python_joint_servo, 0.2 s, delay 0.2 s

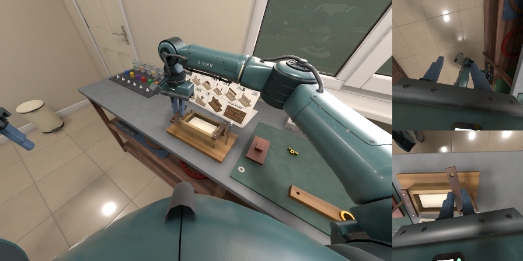R joints 93 3 -86 63 -89 95 -91, 524 28 160, -1 1 -100, 47 88 1, 17. L joints 139 91 -118 116 -81 108 52, 328 429 218, -1 -1 -100, 42 -91 0, 60. Torso joints 349. Base. Camera 109 -6 478, 69 -6 -72, -8 -100 0
right.servo_j([1.619, 0.047, -1.497, 1.096, -1.550, 1.655, -1.596])
right.gripper.move(0.017)
left.servo_j([2.419, 1.582, -2.067, 2.017, -1.413, 1.893, 0.902])
left.gripper.move(0.060)
torso.move(0.349)
base.move(0.000, 0.000, 0.000)

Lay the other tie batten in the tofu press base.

right.servo_j([1.618, 0.041, -1.498, 1.083, -1.550, 1.657, -1.603])
right.gripper.move(0.000)
left.servo_j([2.417, 1.580, -2.070, 2.011, -1.414, 1.889, 0.898])
base.move(0.006, 0.010, -0.024)
